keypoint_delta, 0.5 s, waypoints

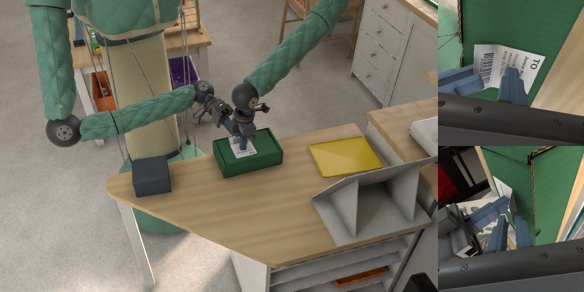R 17 978 1086, 58 41 -70, -13 90 42, 13. L 38 991 1038, -4 100 -4, 30 -3 -95, 0. Camera 1068, -3 69 72, 100 5 0

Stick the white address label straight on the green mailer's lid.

R480481530499510504500501501 L500502500502500496499500505
